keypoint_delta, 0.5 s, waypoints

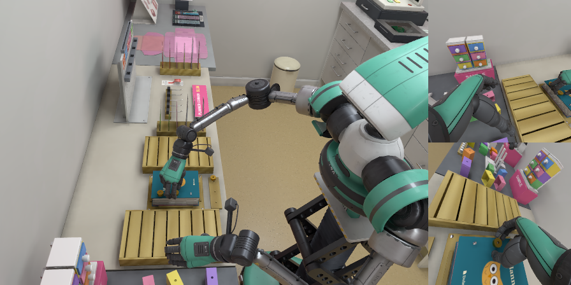R -58 966 826, 1 100 1, -40 1 -91, 30, tips 14 24 124, 24 69 125, 6 71 125, -10 40 61, -22 40 56. L 6 830 526, -10 83 55, 99 1 16, 96, tips 15 12 123, 21 -106 124, 4 -106 125, -13 -107 122, -28 -104 102. Base. Camera 1001, 6 65 75, 100 -9 0

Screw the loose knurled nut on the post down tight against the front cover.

R501500501486501497511500498t501500500i500500500m500499501r500501504l501499504 L500500502500502496500502496 B500500500
